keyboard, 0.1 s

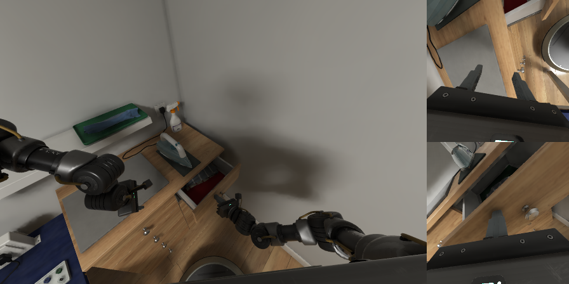R 15 770 340, -59 37 72, 80 39 46, 0. L -305 577 252, -5 92 38, 27 38 -88, 66. Base. Head -5 45. Camera 1575, 0 71 71, 100 0 0

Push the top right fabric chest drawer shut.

R> a9 w7
